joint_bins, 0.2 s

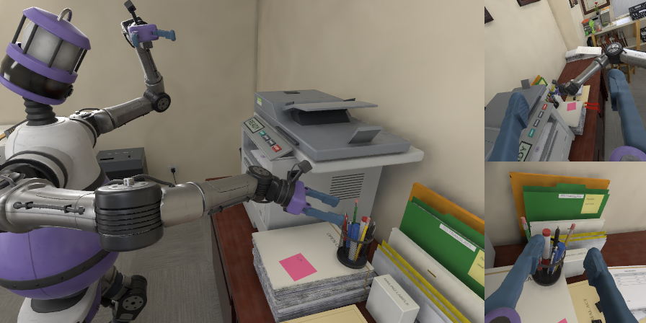R joints 104 37 -116 80 -154 55 102, 762 -336 321, 90 -32 -31, -36 -93 -10, 52. L joints 98 36 -24 109 -78 73 12, 356 105 712, 35 -93 -14, -93 -34 -14, 100. Torso joints 218. Camera 405 -815 709, 22 88 -42, 97 -24 0

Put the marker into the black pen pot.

137 143 130 161 127 146 128 178 128 128 128 128 128 128 128 255 128
